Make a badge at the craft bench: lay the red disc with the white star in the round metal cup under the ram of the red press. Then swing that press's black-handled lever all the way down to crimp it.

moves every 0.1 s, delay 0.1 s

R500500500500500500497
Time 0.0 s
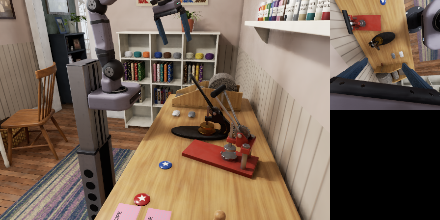C522 R514524520532594514424516563128e422483526

R500505491499499500500
R500512478496496501495
R501519465493495500500
R502523456491494498495
R501526452489494497500
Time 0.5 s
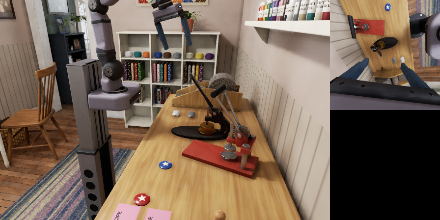C522 R515530508531595509421521557115e423483527

R500527450488494497494
R499527450487493497500
R499528450486493496495
R498529450484493496500
R497528450483493497494
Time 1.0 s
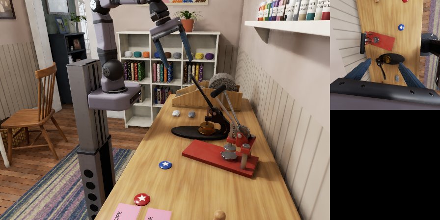C522 R515545482537592493416537540104e425483530

R496529452484492500500
R495530452485492502494
R494531453486493504500
R492532453486493505494
R491533455486493506500
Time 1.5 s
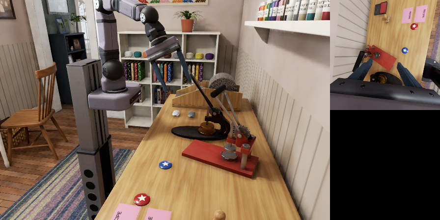C522 R512561456538589474411542515086e431482528

R489534455486492508500
R489534457487492508500
R488535458489492507500
R486536459490492507500
R485536460491492507500
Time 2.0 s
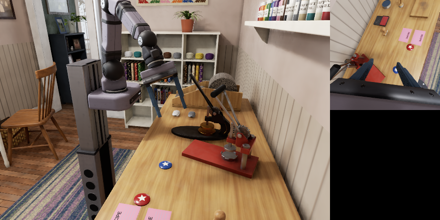C522 R506580432532586460405531492086e442482516

R484537462492492507500
R482538463492493507500
R481539464493494507500
R480538466493494507500
R478540468494495507500
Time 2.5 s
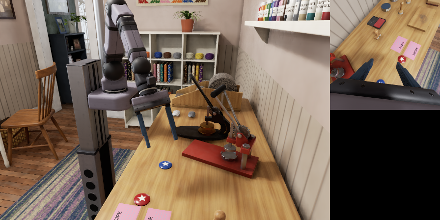C522 R497601413526584453404516476086e450488497

R476540470495495507500
R474539472495496506500
R473539474496497506500
R477533479497499505500
R482525485498500503500
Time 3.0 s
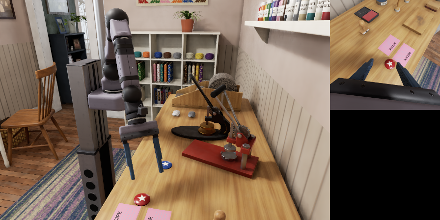C522 R484622398520583448406503467086e454500478

R489514492499500502500
hold
hold
R500500500
R500500500500500500491
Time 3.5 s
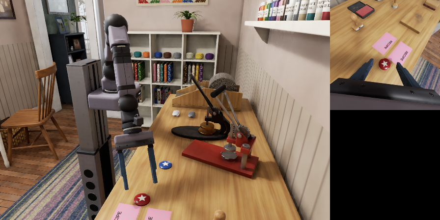C522 R480627395518583447406500467086e453505472

R501506497
R502514493500500500497
R502519491
R501519493
R500516496
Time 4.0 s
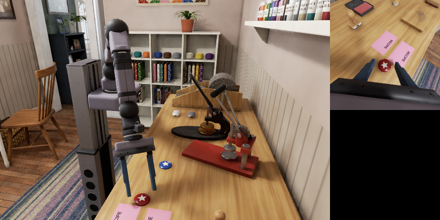C522 R481634392518583447406500467074e455509469

R500513498
R500509500
hold
hold
R500500500500500500460
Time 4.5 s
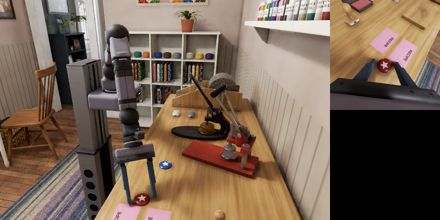C522 R481638391518583447406500467074e455514465

R501500500500500500460
R501500500500500500460
R500500500500500500490
R500500500500500500490
R500500500500500500490
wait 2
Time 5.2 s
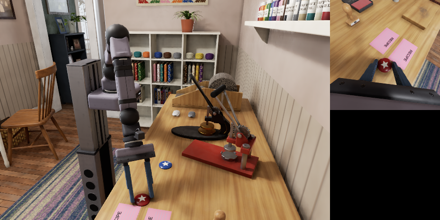C522 R481639391518583447406500467054e456514465

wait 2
R503487502
R507473506500498500500
R517468517500495500500
R528470525500493500500
R535478531500491500500
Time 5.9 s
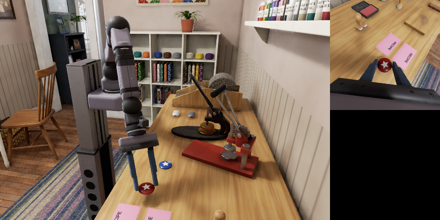C522 R486628396521583448407500463054e456507471

R539485534500489500500
R541491536500489500500
R542494537501488499500
R542497537501488499500
R542500537500488500500
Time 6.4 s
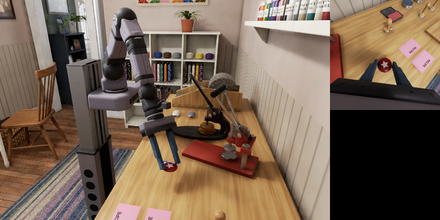C522 R507621415531583453417500445054e461499483

R542500538500487500500
R541501539500487500500
R541501538500488500500
R541503538501488500500
R540504538501488499500
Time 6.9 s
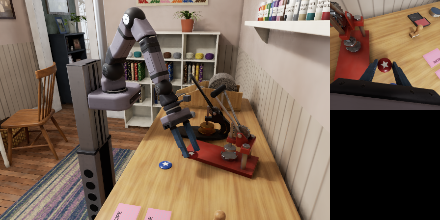C522 R529622435540583461431499427054e469498491

R539505539500488499500
R537507539500488500500
R534509536500489500500
R525509528501492499500
R515509520501494499500
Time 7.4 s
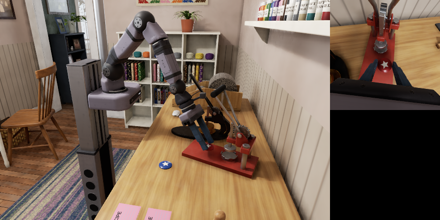C522 R548626455547583471448499415054e478501497

R507505510
R502502504
hold
hold
R510500493
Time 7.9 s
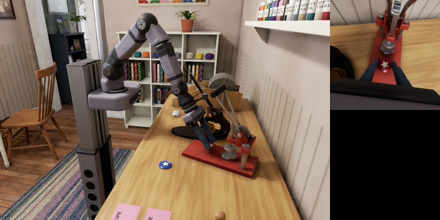C522 R551627459549583473451500413054e481503498

R521501486
R527501483
R527501482
R526500483
R523500485
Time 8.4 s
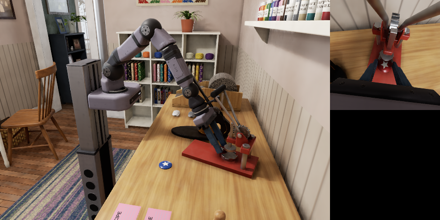C522 R562628452549583473451500413054e486509495

R516502490
R508505494500500500500
R503507497
R501507500
R501504500
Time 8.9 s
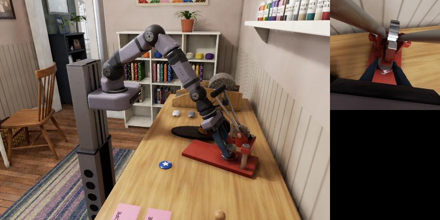C522 R569630448548583472451500413054e489514493

hold
hold
R499501501500500500516
hold
hold
hold
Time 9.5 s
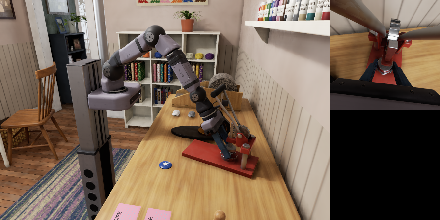C522 R569631448549583472451500413054e490515493

hold
hold
hold
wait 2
R493488503498497501500
R485476508496494502500
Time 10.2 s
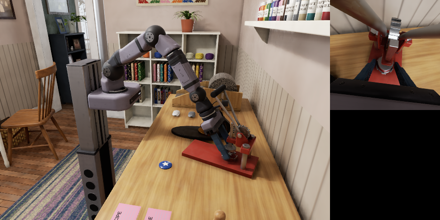C522 R568631448549583472451500413070e490515493

R478466513495491503500
R475463516493488505500
R476464516492486505500
R477467515492485505500
R478467514491484506500
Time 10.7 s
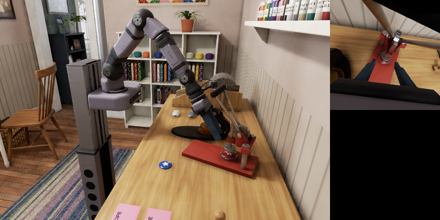C522 R556612455549583472471485405070e477499500

R479467513491484506500
R481468512492484505500
R482470511492485505500
R483470511491485506500
R484470511491485506500
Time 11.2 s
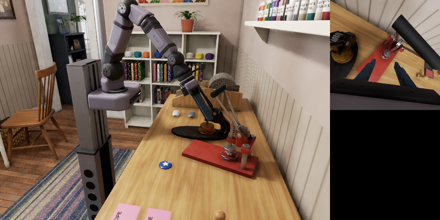C522 R545595462549583473501468405070e461488509

R485470510491485505500
R485471509492485505500
R487471508492485506500
R489471506491485506500
R494472504491485505500
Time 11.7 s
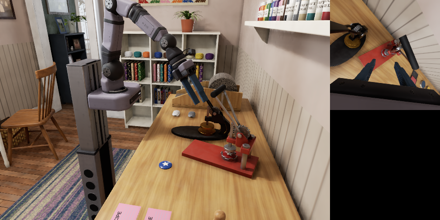C522 R537578467549583473531454417070e445483518

R498473502492485505500
R503475498492485505500
R508476494491485505500
R515477491491485505500
R520479488491485505500
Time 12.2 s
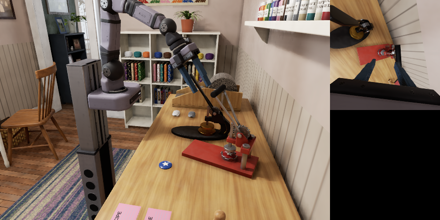C522 R539564466549583473557446438070e440482521

R525490484492487504500
R528502482493490503500
R526516484496494502500
R522525487
R516525490
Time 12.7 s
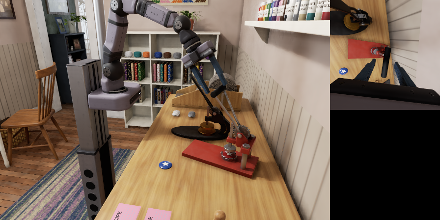C522 R552565458548583473571445457070e452484514

R511519493
R506510496
hold
hold
hold
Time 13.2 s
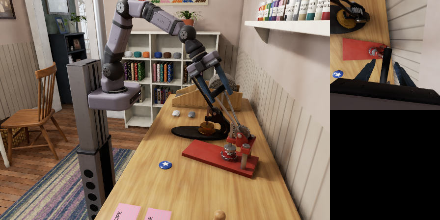C522 R556572455549583473571444457070e459487510

hold
R500500500500500500460
R500500500500500500460
R500500500500500500460
R500500500500500500470
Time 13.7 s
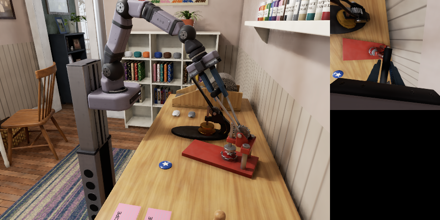C522 R556571455549583473571444457023e459487510

hold
hold
R499502501
R492508505
R484517510
R478525514
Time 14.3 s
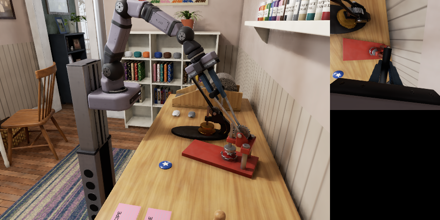C522 R554573457550582472570443457024e458486511

R478529514
R479533513
R481535512
R483536510
R486535508
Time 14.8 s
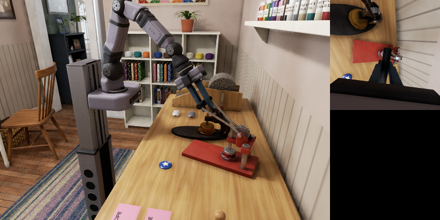C522 R544588463550582472570443457023e454485513

R490530506
R492524505
R494519503
R495517503
R496516503
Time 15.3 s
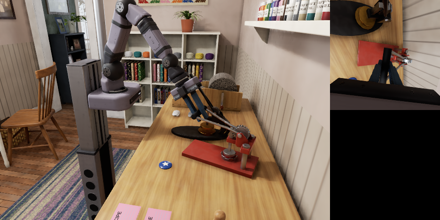C522 R541599465550582472570443457024e458486511

R496515502
R496511502
hold
hold
R498501501
R500490500501500502510
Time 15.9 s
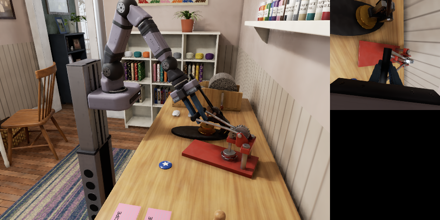C522 R541601465550582472570442457024e460487510

R504477498501500501506
R507469496
R508468495
R511468493500500500516
R514468491
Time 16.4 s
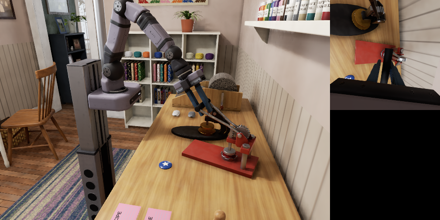C522 R544589463549583473571444457031e455485512

R516468489500500500540
R518469488500501500524
R515468491499501500524
R502464499
R488460506500500499521
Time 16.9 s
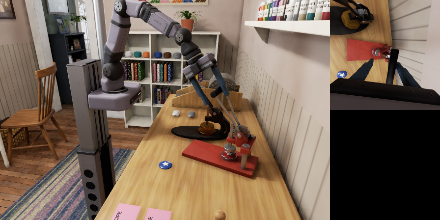C522 R553572458548583473571445456096e456486512

R480458510
R479461512500500500511
R483470511
R488479508
R493489504
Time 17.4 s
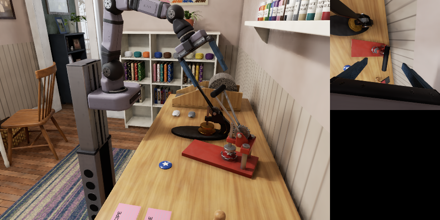C522 R544552462549583472570444456128e444482519

R498496501
hold
hold
hold
hold
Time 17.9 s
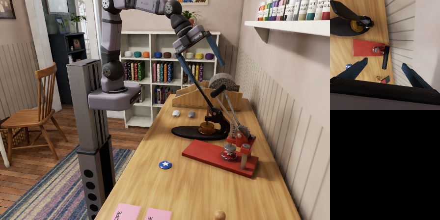C522 R542549463549583472571444456128e441482520

hold
hold
hold
hold
hold
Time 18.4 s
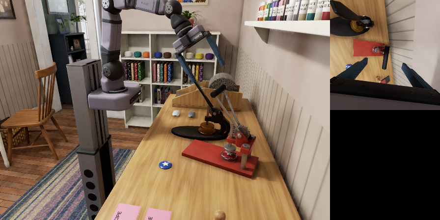C522 R542549463549583472571444456128e442482520

hold
hold
hold
hold
hold
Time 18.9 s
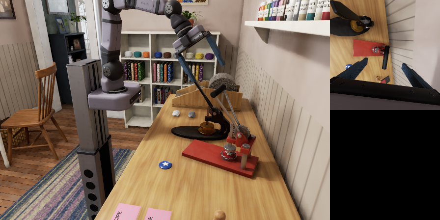C522 R542549463549583472571444456128e442482520

done
